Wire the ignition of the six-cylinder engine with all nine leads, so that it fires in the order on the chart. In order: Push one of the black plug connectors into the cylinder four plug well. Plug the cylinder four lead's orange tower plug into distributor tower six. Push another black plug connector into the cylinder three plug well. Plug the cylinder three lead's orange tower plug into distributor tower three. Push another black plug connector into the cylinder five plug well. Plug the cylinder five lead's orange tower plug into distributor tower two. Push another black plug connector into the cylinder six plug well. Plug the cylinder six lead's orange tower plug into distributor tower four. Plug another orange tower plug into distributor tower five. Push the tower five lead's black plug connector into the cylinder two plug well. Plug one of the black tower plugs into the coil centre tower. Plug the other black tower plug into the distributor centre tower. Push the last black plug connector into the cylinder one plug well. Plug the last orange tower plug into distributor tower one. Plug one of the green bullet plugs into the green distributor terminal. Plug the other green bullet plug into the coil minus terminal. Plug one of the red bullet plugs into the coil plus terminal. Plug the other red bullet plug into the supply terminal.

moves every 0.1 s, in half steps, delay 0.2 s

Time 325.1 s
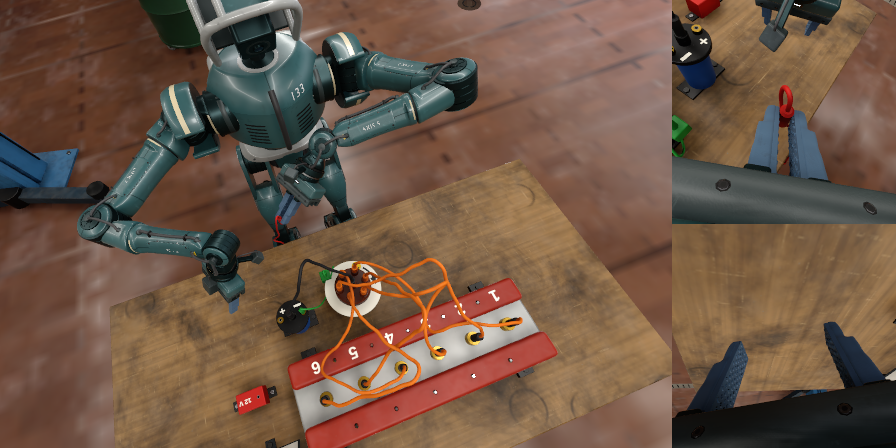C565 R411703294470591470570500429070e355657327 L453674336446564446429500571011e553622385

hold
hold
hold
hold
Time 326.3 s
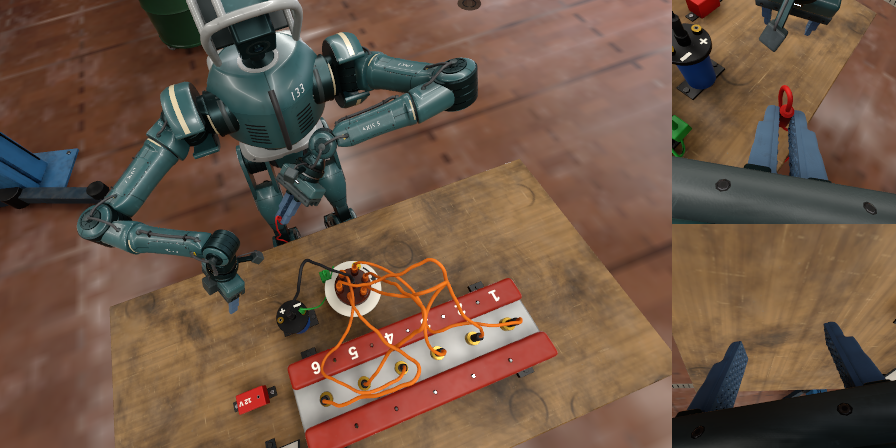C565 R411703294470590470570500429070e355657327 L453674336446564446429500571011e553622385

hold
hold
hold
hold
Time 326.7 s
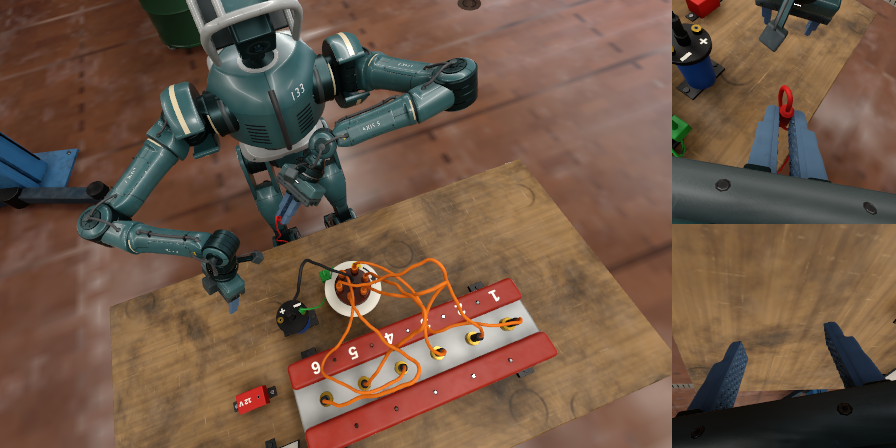C565 R411703294470590470570500429070e355657327 L453674336446564446429500571011e553622385

hold
hold
hold
hold
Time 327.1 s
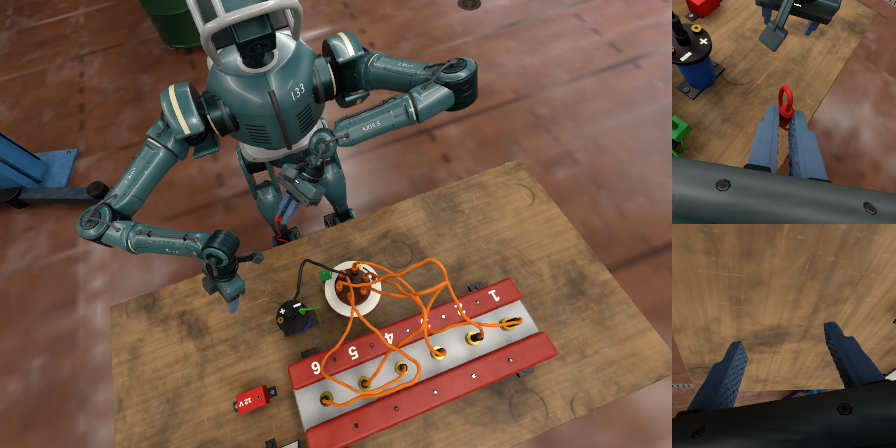C565 R411703294470590470570500429070e355657327 L453674336446564446429500571011e553622385

hold
hold
hold
hold
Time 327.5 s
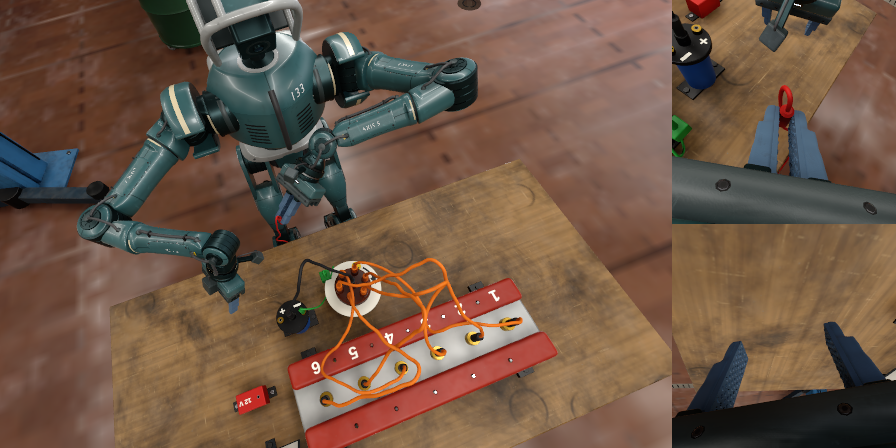C565 R411703294470590470570500429070e355657327 L453674336446564446429500571011e553622385

hold
hold
hold
hold
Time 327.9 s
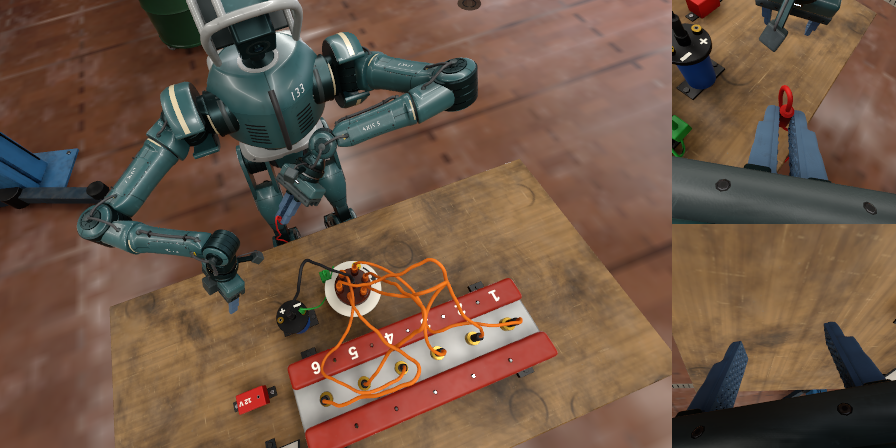C565 R411703294470590470570500429070e355657327 L453674336446564446429500571011e553622385

hold
hold
hold
hold
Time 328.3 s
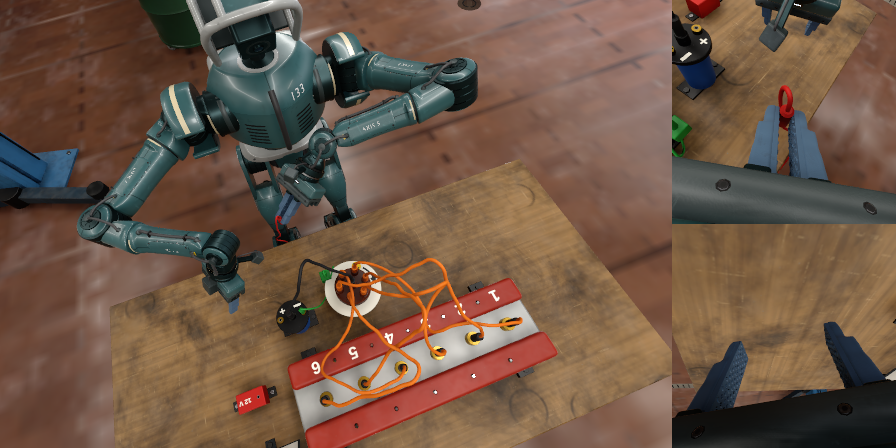C565 R411703294470590470570500429070e355657327 L453674336446564446429500571011e553622385

hold
hold
hold
hold
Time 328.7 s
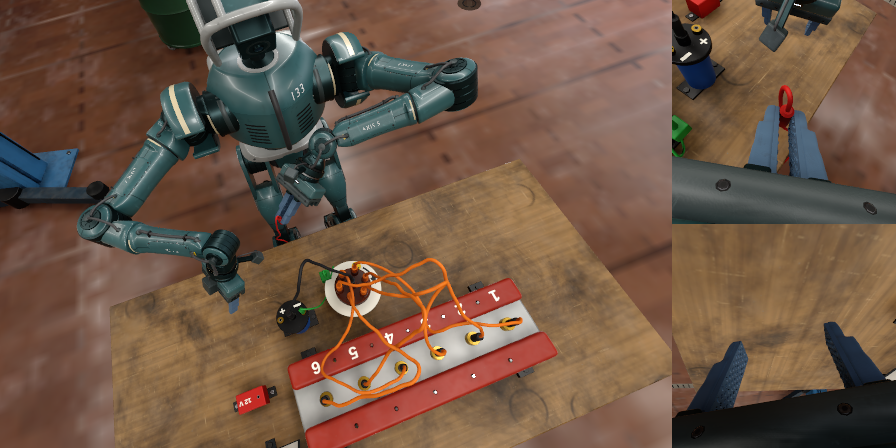C565 R411703294470590470570500429070e355657327 L453674336446564446429500571011e553622385

hold
hold
hold
hold
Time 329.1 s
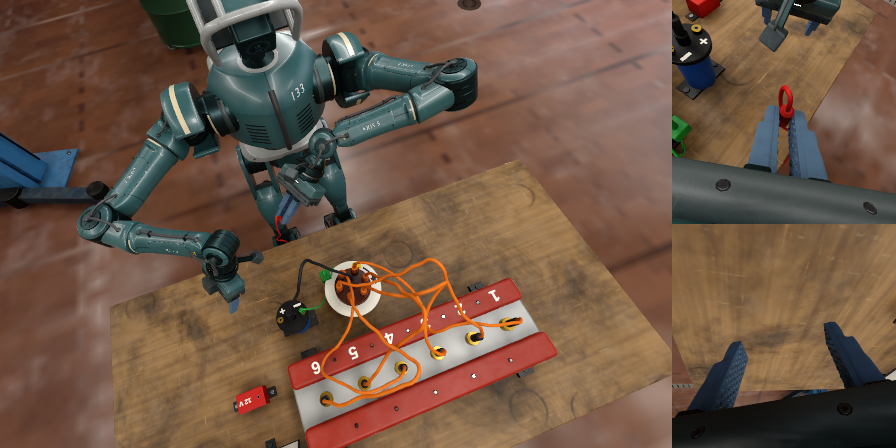C565 R411703294470590470570500429070e355657327 L453674336446564446429500571011e553622385

hold
hold
hold
hold
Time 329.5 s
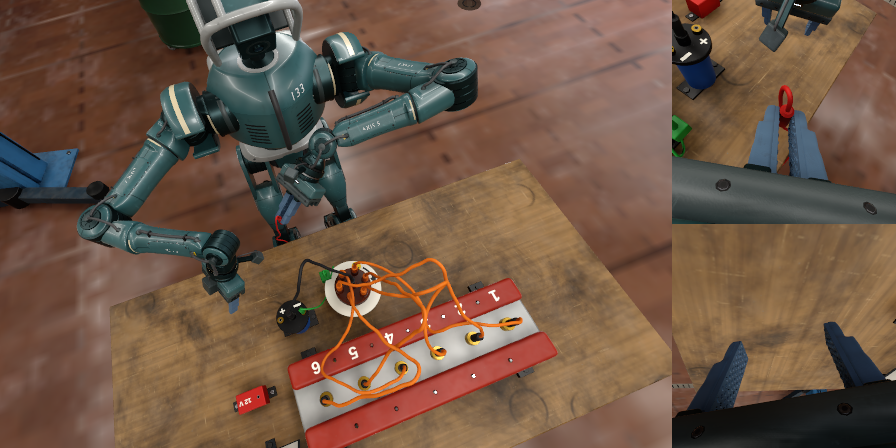C565 R411703294470590470570500429070e355657327 L453674336446564446429500571011e553622385

R494498500502496499500 L497482503
R487496498500492500500 L493462506
R475490495500484500500 L489436512
R465486494500478500500 L486416515
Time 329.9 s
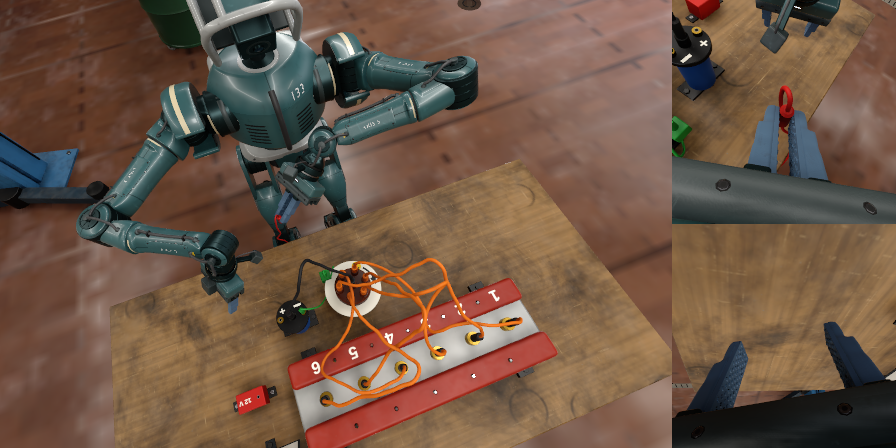C565 R411703294470591470572500430070e354656327 L453672336446564446429500571011e553621386

R457484494500472500500 L482406516
R454482493498470501500 L482406518e485448527
R453482491498470501500 L482406518e485452527
R453482491498470501500 L482404518
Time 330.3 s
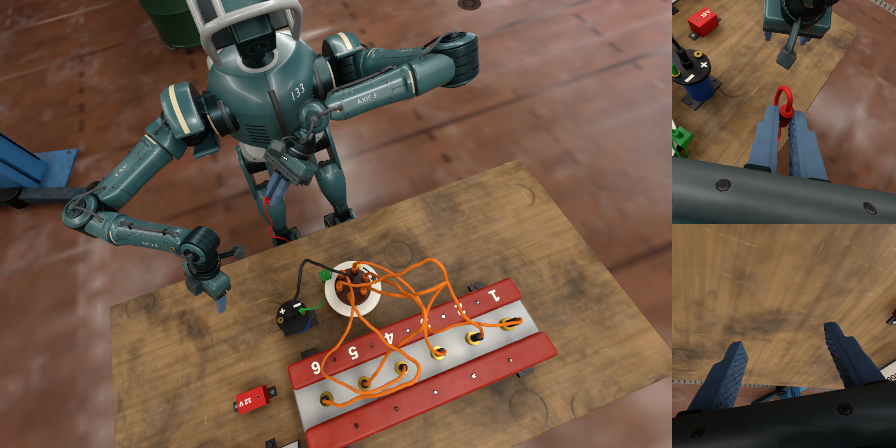C565 R403700292476591466583500444070e346654333 L450654339446565446429500571011e551611390

R452482494500470500500 L482404516
R452482494500470500500 L482404516
R452482492500470500500 L482404516
R452484494498470501500 L482404516e475466514
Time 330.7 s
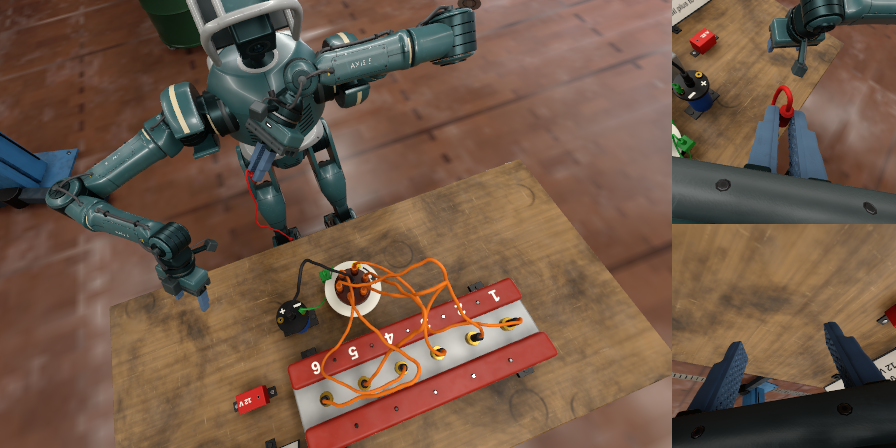C565 R393696291485591461593500464070e335652343 L446634343446565446430500571011e548603395

R454482493499470502500 L484412515e473466514
R455482495501470502500 L485424513
R452482494500470500500 L490452503
R452484494498470501500 L492478494
